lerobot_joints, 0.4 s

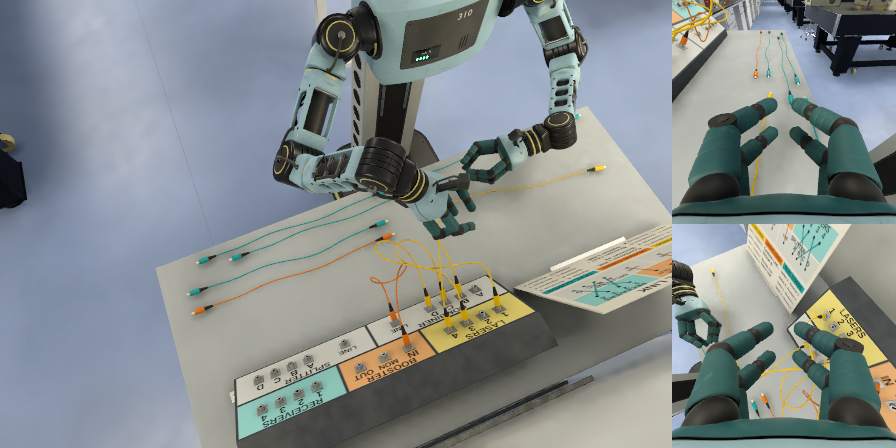R joints 56 39 -16 103 83 -98 74, 527 -173 299, 35 61 -71, 87 -49 0, 20, tips 19 -18 131, 19 18 131, -19 18 131, -19 -18 131. L joints 9 37 -30 118 98 -63 27, 351 -3 83, -9 -94 -32, -100 10 0, 14, tips 19 15 131, 19 -15 131, -19 -15 131, -19 14 131. Torso joints 640. Base. Camera 767 -489 1075, -37 12 -92, 37 93 -3
{"right_j1.pos": 55.7, "right_j2.pos": 38.7, "right_j3.pos": -16.3, "right_j4.pos": 103.4, "right_j5.pos": 82.7, "right_j6.pos": -98.3, "right_j7.pos": 73.7, "right_grip.pos": 18, "right_thumb_x.pos": 18.6, "right_thumb_y.pos": -18.4, "right_thumb_z.pos": 131.3, "right_index_x.pos": 18.6, "right_index_y.pos": 18.0, "right_index_z.pos": 131.2, "right_middle_x.pos": -18.6, "right_middle_y.pos": 17.6, "right_middle_z.pos": 131.0, "right_ring_x.pos": -18.6, "right_ring_y.pos": -17.7, "right_ring_z.pos": 130.9, "left_j1.pos": 9.2, "left_j2.pos": 36.9, "left_j3.pos": -30.3, "left_j4.pos": 118.0, "left_j5.pos": 97.7, "left_j6.pos": -62.6, "left_j7.pos": 26.6, "left_grip.pos": 12, "left_thumb_x.pos": 18.6, "left_thumb_y.pos": 15.1, "left_thumb_z.pos": 131.0, "left_index_x.pos": 18.6, "left_index_y.pos": -14.6, "left_index_z.pos": 131.0, "left_middle_x.pos": -18.6, "left_middle_y.pos": -14.6, "left_middle_z.pos": 130.8, "left_ring_x.pos": -18.6, "left_ring_y.pos": 14.4, "left_ring_z.pos": 130.8, "t1.pos": 639.8, "forward.pos": 0.0, "left.pos": 0.0, "turn_left.pos": 0.0}

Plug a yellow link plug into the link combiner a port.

{"right_j1.pos": 55.0, "right_j2.pos": 39.3, "right_j3.pos": -15.5, "right_j4.pos": 103.8, "right_j5.pos": 83.3, "right_j6.pos": -98.3, "right_j7.pos": 73.4, "right_grip.pos": 18, "right_thumb_x.pos": 18.6, "right_thumb_y.pos": -17.6, "right_thumb_z.pos": 131.3, "right_index_x.pos": 18.6, "right_index_y.pos": 17.5, "right_index_z.pos": 131.1, "right_middle_x.pos": -18.6, "right_middle_y.pos": 17.4, "right_middle_z.pos": 130.9, "right_ring_x.pos": -18.6, "right_ring_y.pos": -17.2, "right_ring_z.pos": 130.9, "left_j1.pos": 9.4, "left_j2.pos": 36.7, "left_j3.pos": -30.8, "left_j4.pos": 118.5, "left_j5.pos": 96.8, "left_j6.pos": -62.3, "left_j7.pos": 27.4, "left_grip.pos": 12, "left_thumb_x.pos": 18.6, "left_thumb_y.pos": 15.0, "left_thumb_z.pos": 131.4, "left_index_x.pos": 18.6, "left_index_y.pos": -15.0, "left_index_z.pos": 131.2, "left_middle_x.pos": -18.6, "left_middle_y.pos": -15.0, "left_middle_z.pos": 130.9, "left_ring_x.pos": -18.6, "left_ring_y.pos": 14.8, "left_ring_z.pos": 131.0, "t1.pos": 639.8, "forward.pos": -7.6, "left.pos": -25.9, "turn_left.pos": 0.0}
